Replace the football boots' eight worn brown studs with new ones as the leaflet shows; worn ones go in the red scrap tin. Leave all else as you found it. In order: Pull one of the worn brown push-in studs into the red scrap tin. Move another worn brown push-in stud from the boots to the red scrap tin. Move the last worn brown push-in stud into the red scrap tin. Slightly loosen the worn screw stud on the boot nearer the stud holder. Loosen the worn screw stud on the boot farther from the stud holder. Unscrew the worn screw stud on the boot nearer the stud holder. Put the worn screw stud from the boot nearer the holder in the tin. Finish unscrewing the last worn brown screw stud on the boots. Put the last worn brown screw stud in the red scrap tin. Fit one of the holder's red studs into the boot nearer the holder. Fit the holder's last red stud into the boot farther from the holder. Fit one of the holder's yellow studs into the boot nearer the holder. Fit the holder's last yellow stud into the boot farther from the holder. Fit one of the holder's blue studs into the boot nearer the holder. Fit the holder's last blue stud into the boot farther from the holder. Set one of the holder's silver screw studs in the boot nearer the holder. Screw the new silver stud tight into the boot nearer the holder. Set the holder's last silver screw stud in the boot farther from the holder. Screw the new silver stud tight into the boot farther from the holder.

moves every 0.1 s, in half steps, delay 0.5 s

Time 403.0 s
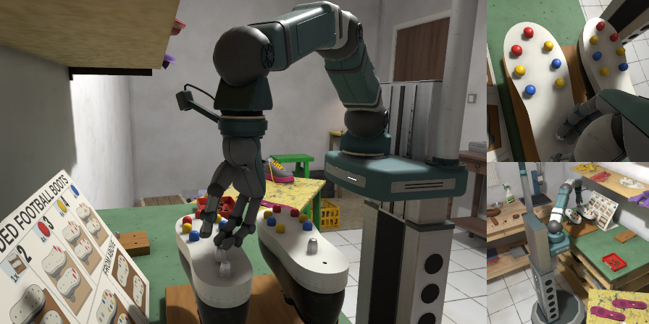C511 R489549366459580456555560558022t515528624i524564625m506565625e545472442

R496512501488624498500i501508502m501505503
R495512503486624498500i501509502
R495512503485624495500i501510503m501505503
R496512505485624493500i501511503m501506503
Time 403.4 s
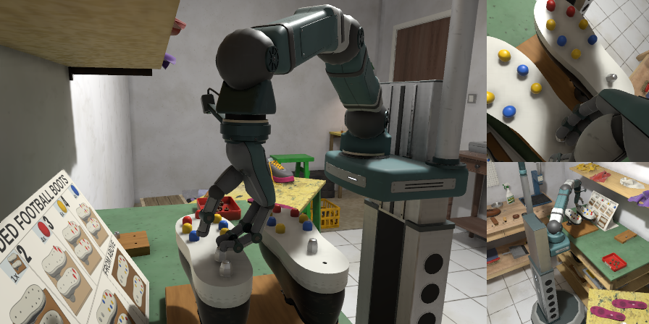C511 R489550367440579486577562515020t515528624i523562624m506563624e545475440

R496514505484624491500i501512503
R498514506485626489500i501512502
R498514506485624487500i501513502m501505502
R499516504486624483500i502514502
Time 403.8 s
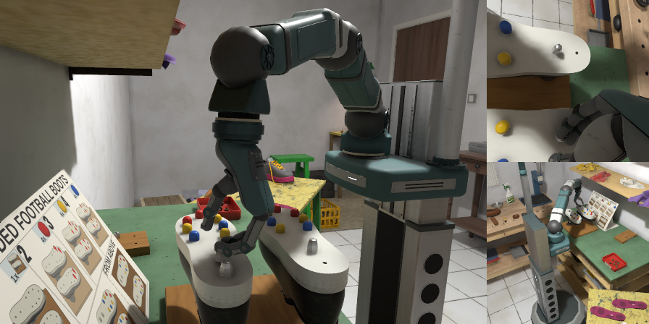C511 R489550368448580530560559447020t515528624i523561624m506564624e544477439

R499516504489624482500
R499516504489624482500i502514502m501505502
R499516502491624481500
R502516501494622479500i501514502
